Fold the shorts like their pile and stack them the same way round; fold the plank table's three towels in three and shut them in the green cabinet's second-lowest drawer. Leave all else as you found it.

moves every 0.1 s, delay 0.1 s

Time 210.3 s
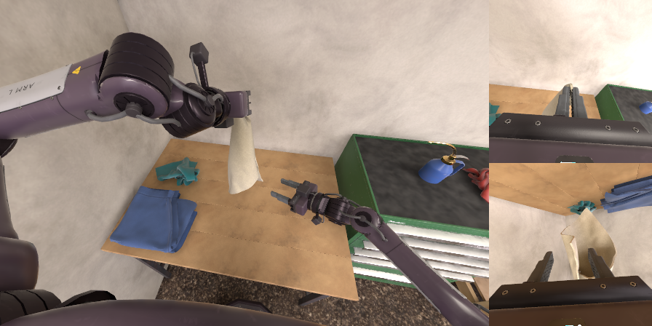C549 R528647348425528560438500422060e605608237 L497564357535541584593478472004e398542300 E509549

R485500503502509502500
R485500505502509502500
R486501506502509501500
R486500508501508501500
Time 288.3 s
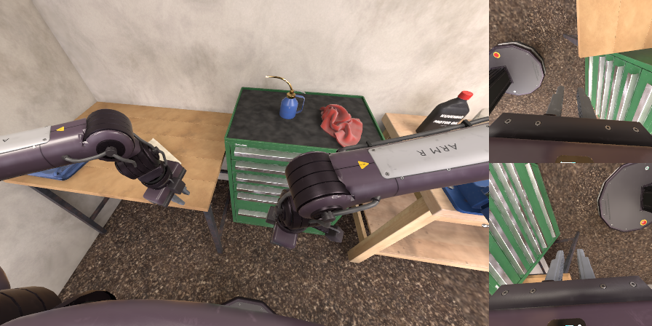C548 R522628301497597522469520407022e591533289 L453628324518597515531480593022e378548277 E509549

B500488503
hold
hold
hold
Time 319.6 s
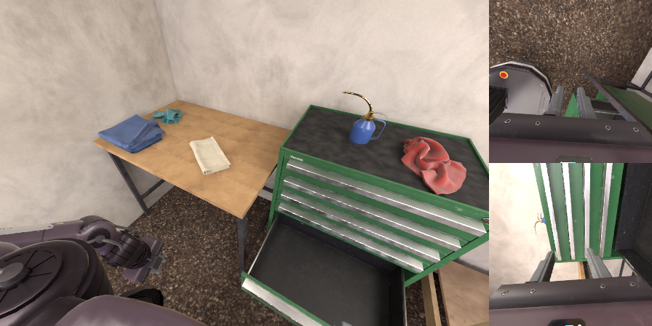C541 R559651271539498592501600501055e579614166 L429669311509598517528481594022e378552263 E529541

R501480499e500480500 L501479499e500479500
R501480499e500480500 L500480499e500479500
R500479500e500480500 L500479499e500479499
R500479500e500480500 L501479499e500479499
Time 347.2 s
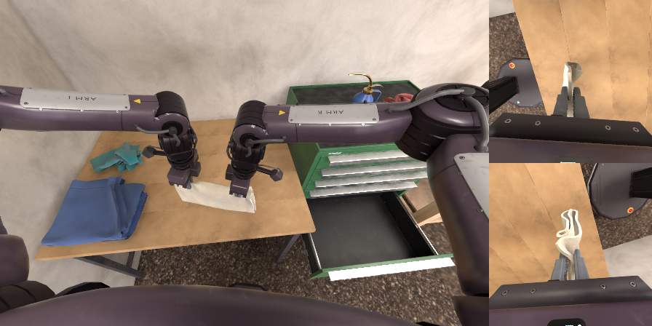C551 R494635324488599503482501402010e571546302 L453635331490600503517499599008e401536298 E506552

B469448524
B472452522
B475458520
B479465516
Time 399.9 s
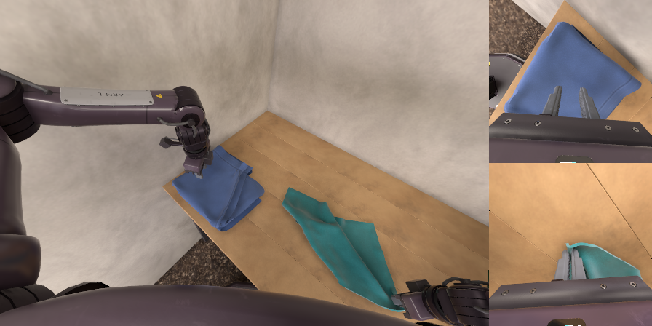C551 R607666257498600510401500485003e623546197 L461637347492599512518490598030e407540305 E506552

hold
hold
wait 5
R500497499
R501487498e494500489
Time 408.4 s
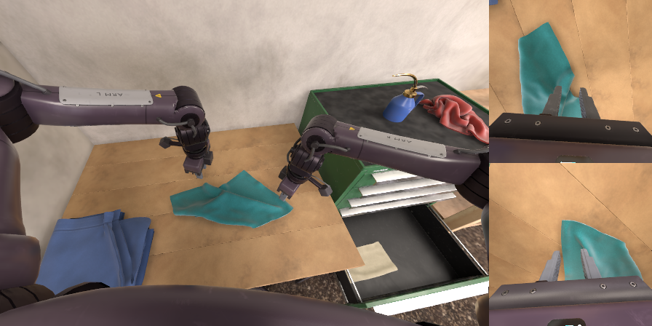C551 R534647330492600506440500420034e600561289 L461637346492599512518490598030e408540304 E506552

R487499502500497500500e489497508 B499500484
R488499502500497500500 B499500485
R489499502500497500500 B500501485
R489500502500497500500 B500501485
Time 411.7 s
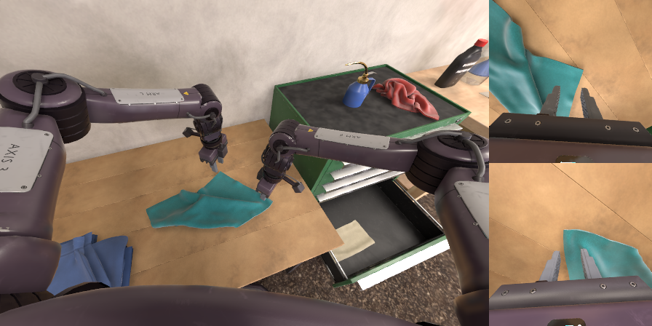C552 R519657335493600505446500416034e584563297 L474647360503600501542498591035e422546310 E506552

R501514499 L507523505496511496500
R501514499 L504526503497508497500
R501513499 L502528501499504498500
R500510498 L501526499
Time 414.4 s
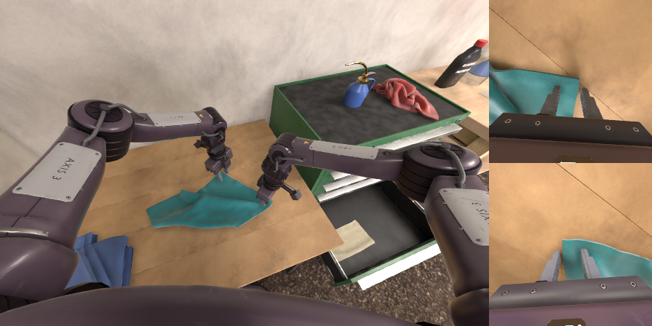C551 R519667335493600505445500416034e583569297 L477668363508600495555500584035e433560313 E506552

hold
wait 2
R500501499
R500502500
hold
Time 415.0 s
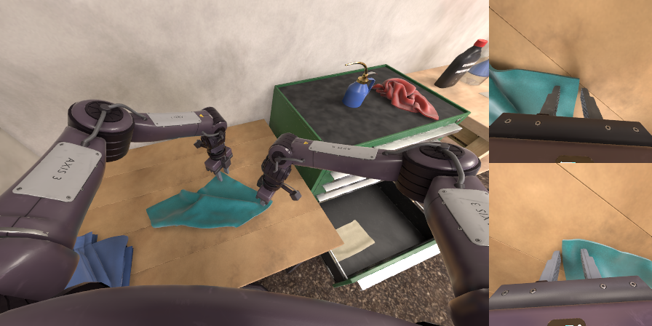C551 R519668335493600505445500416034e582569297 L476668363508600495555500584035e433560313 E506552

hold
R500502499
hold
hold
R501502499500500499497 L501503498500500500497
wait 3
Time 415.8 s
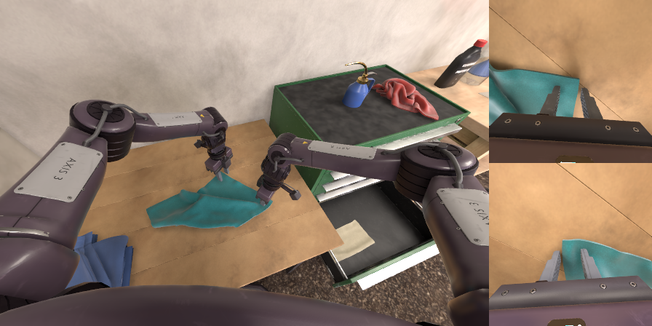C551 R519668335493600504445500416034e582569298 L477668363508600494555501584035e434560313 E506552

R501502500500500500497 L501502498
L501502499500500499497
R501502500501500500497
L501502499501500499497
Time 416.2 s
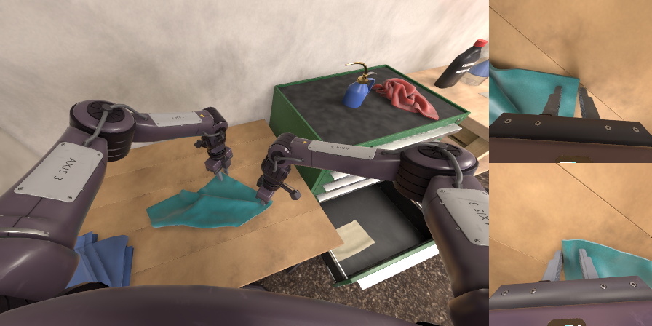C551 R519668335493600504445499416029e582569298 L477668363508600494554501584030e434560314 E506552

R501502500501500500497
L501503499500500500497
R501503500500500499497
L501503499500500499497
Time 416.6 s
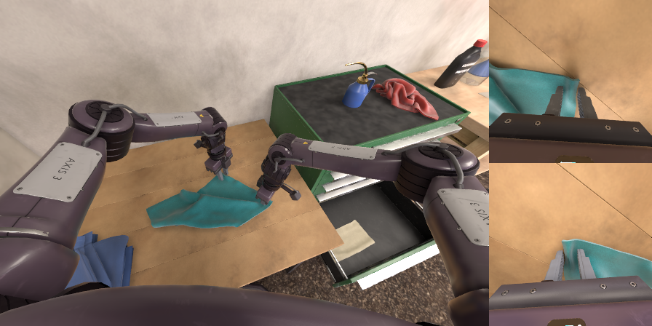C551 R519668335493600504446500416023e582569298 L477668363508600494554501584025e434560314 E506552

R502502500500500500497
L501502499501501499497
R502503500501500500497 L501503499
L501503499500500500497
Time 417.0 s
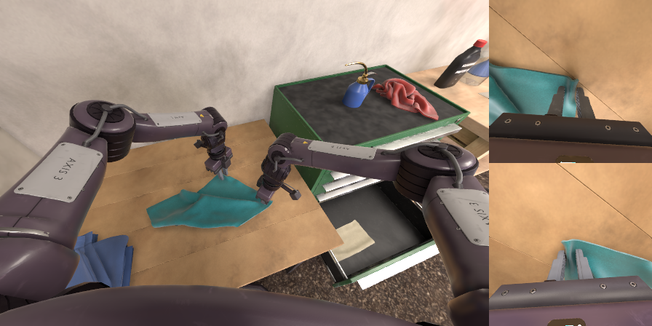C551 R519668335493600504446499416018e582569298 L477668363508599494555500584019e434560314 E506552

R502503500501501499497
L501502499500500500497
R502503501500500500497
L501503499501500499497
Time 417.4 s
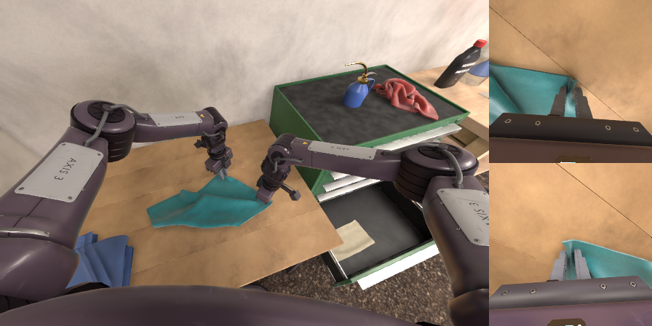C551 R519668335493600505445500416013e582569298 L477668363508600494555501584014e434560314 E506552

R502502500500500499497
L501502499500500500497
R501503500501500500500
L501502499500500499497
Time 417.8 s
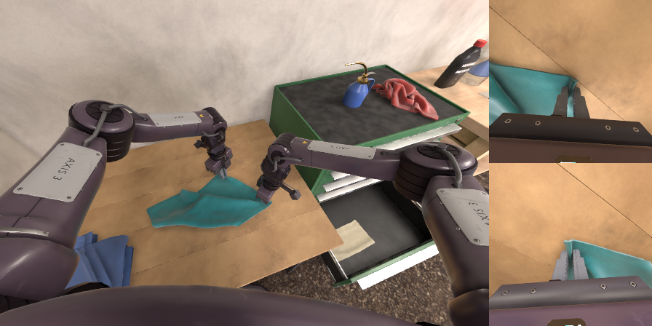C551 R519668335493600504445500416008e582569298 L477668363508600494555501584008e434560314 E506552

R501502500
hold
L500503499
hold
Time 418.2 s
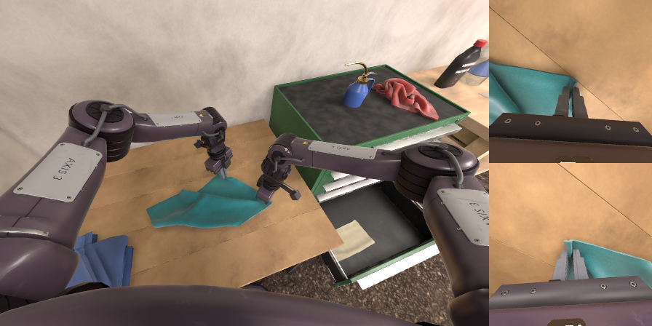C551 R519668335493600504446500416008e582569298 L477668363509599494554500584005e434560313 E506552

L500503498500500500507
R501502500
hold
hold
L500502499
hold
L500503498
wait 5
L500503498500501500490
hold
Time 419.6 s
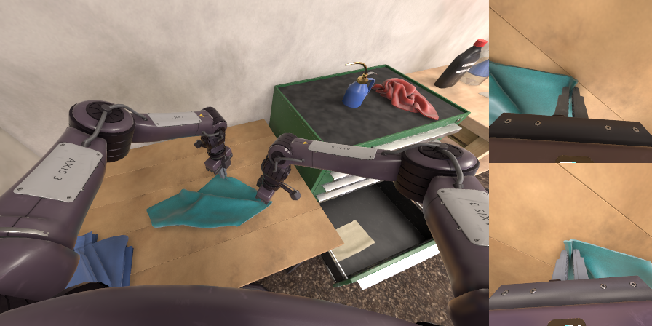C551 R519668335493600504446500416008e582569298 L477668363508599494554500584005e434560313 E506552

L500503498500500500500
R501501500 L500502498
R501496499 L500496498
R501489499 L500490498
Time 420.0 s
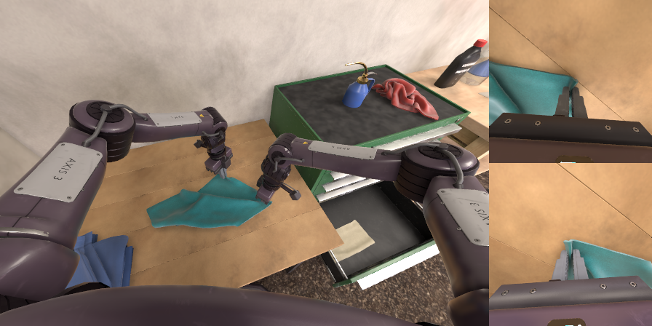C551 R519668335493600504446500416008e582569298 L477668363508600494555500584004e434560313 E506552

R500482498 L500482498
R499476497500500499495 L499476497501500500500
R498471498501499499500 L498472496502499499500
R497468499502498499500 L496469496502498499500
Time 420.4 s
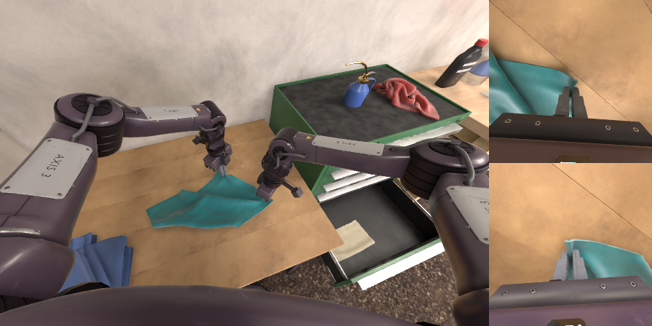C552 R519660334494600505446500416007e584566297 L476661362508600495555500584004e430555312 E506552

R494465501503496498500e495478505 L493467496503497498500
R492463503504495498500e491467507 L490465496504495498500
R489462505504494498500 L485464495504494498500
R487462505504493497500e485464505 L482464495504494498500
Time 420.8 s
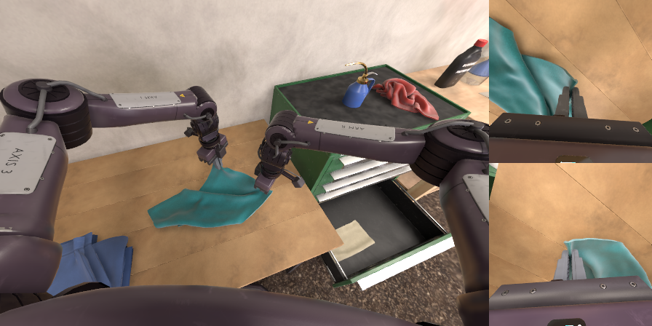C552 R516646335495599509450505414004e583555299 L473647361511599500550494586004e419548310 E506552

R486461506505493497500e481458504 L481464495504494498500e474483486
R487462507505494497500e481458501 L482465495504494498500e476484485
R489463507504494498500e483462498 L483465496504494498500e479487485
R491463508504494498500e485465495 L485465497504495498500e480489485
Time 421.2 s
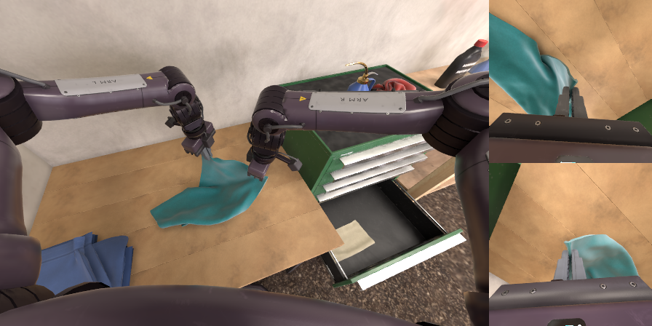C551 R511629338498599515459513410004e577538300 L466631359513599508542487590004e406540303 E506552

R496463508505494498500e489467492 L490464498504495497500e484490486
R499464508506494498500e495473491 L495464499504494498500
R502464508506495498500e500480492 L499464500505494498500
R505464508506495499500e500477490 L503463501506495499500
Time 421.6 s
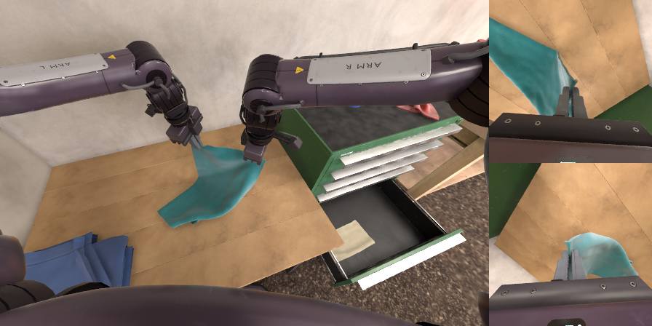C551 R508612342500597523468521408004e573523296 L461615358516598515534480592004e398535296 E506552

R507464509506495499500e500473486 L505464501507495499500
R508464511506496498500e502478486 L506464502507495499500
R510464511507496498500e505484488 L508464503506495498500e503483495
R512464512507495499500e508486488 L510463504506496498500e506480496
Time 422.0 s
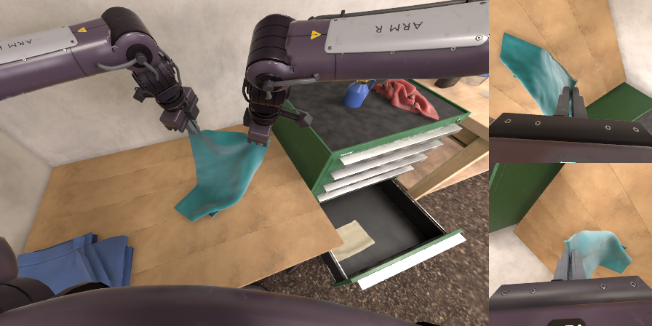C551 R510597347500595531475530408004e574513291 L462599360516595526526470592004e396530292 E506552

R515465513506495499500e509487488 L513463505507496499500e508480498
R517465513506496498500 L515464505507495499500e511478498
R519465514507496498500 L517464506507495498500e513479499
R520466514507495499500 L518463506507495498500
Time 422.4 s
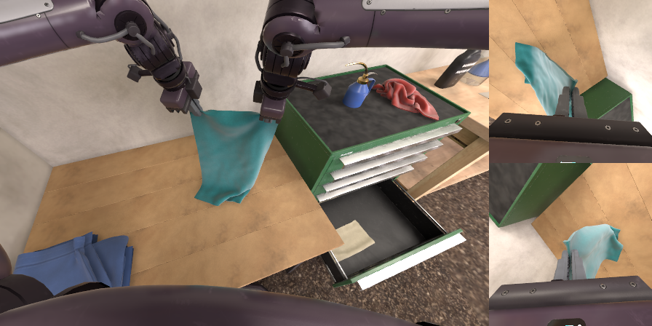C551 R516581353499592540482539410004e578506285 L467583362516592536519461590004e398521290 E506552

R520468514506496499500 L519465506506495499500e517483502
R520471513505496499500 L519469506506496499500e519480500
R519475511505497499500 L518473506506497499500e518482499
R516479509505497499500 L516476505505497499500e516487501
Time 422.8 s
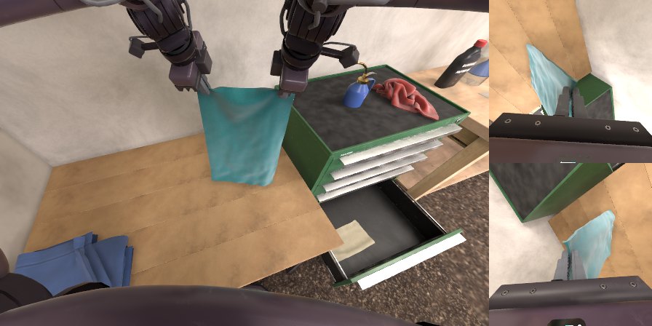C551 R524567360498588548489547413004e583503279 L474568366515588545512453587004e405512289 E506552

R513483507504498499500 L513481504504497499500
R511486506503498499500 L510485503503498499500
R506492503 L506492501
hold
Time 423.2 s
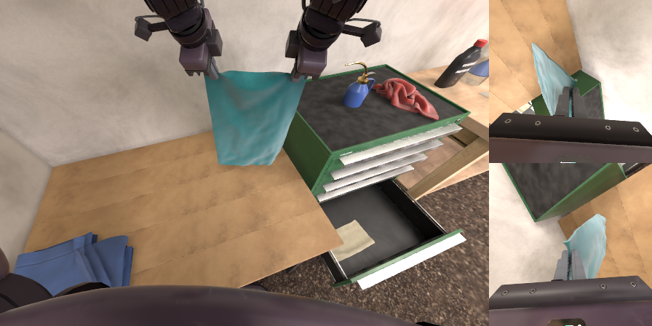C551 R530560364497585553493552415004e586502276 L480560368515585551508448585004e410507290 E506552

hold
hold
hold
hold
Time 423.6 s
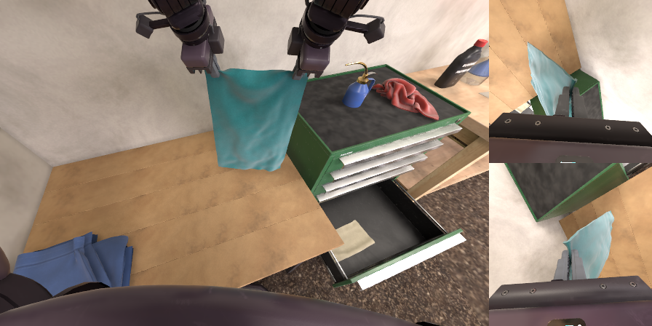C551 R531559364497585553493553415004e586501276 L481559368515585551508447585004e411507289 E506552

R501500498
hold
hold
R500499498
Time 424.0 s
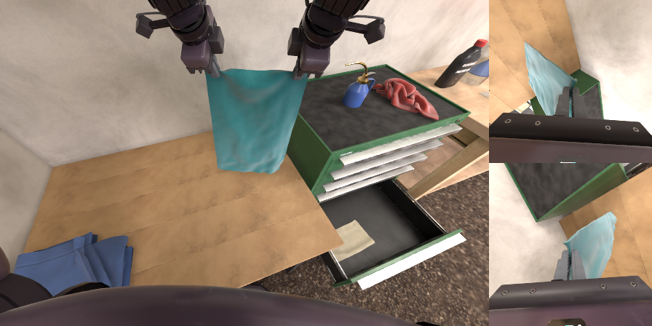C551 R531559364497585553493553415004e587502276 L481559368515585551508447585004e410507290 E506552

hold
hold
hold
hold
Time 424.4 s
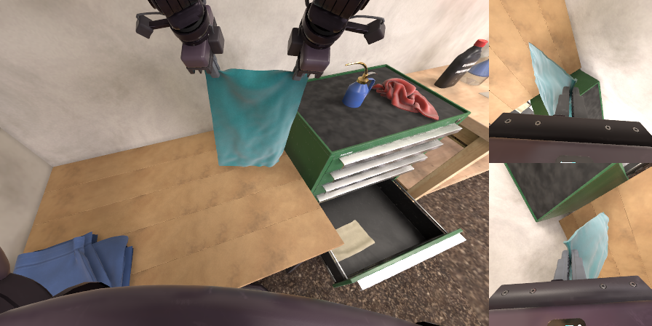C551 R531559364497585553493553415004e587502276 L481560368515585551508447585004e411507290 E506552

hold
hold
hold
hold
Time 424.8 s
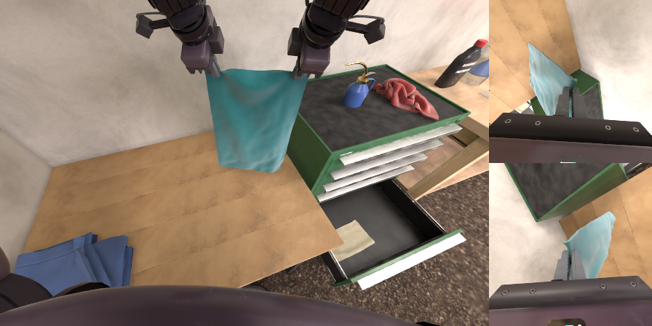C551 R531559364497585553493553415004e587502276 L481560368515585551508447585004e410507290 E506552

hold
hold
hold
hold
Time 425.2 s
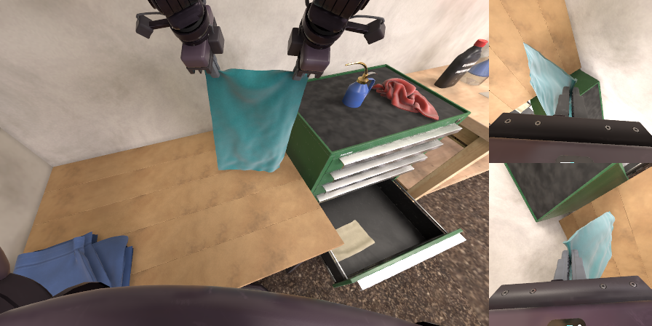C551 R531559364497585553493553415004e587502276 L481559368515585551508447585004e410507290 E506552

hold
hold
hold
hold
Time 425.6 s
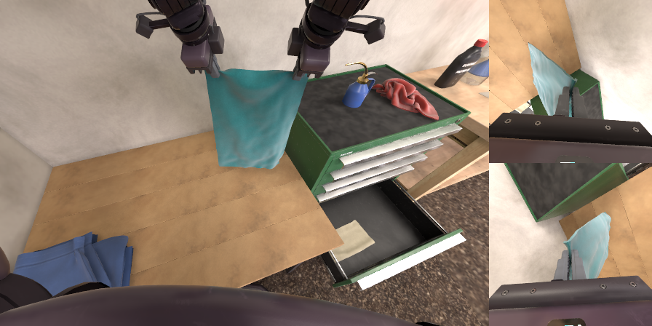C551 R531559364497585553493553415004e587502276 L481559368515585551508447585004e410507290 E506552

hold
hold
hold
hold
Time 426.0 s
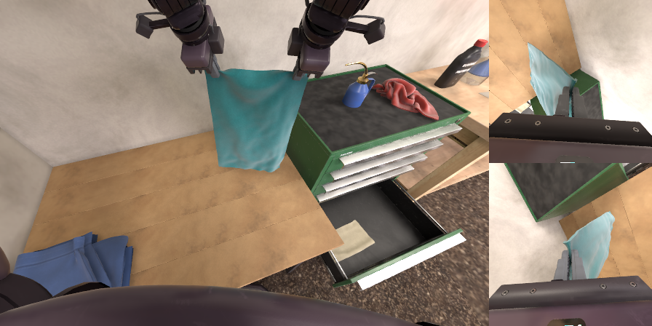C551 R531559364497585553493553415004e587502276 L481559368515585551508447585004e410507290 E506552

hold
hold
hold
hold
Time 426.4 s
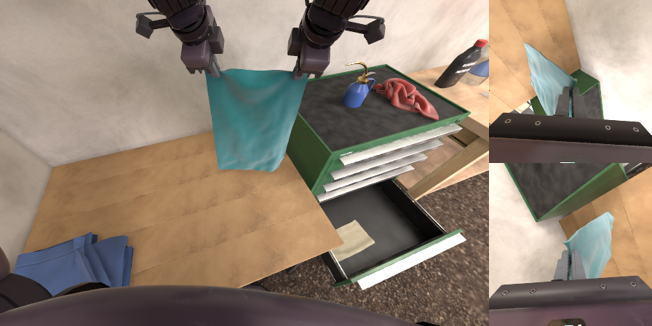C551 R531559364497585553493553415004e587502276 L481560368515585551508447585004e410507290 E506552

hold
hold
hold
hold
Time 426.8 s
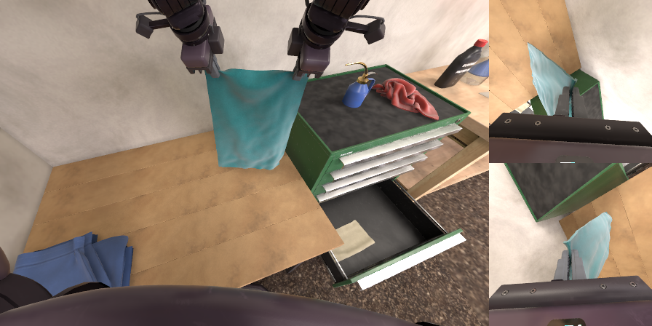C551 R531559364497585553493553415004e587502276 L481559368515585551508447585004e410507290 E506552

hold
hold
hold
hold
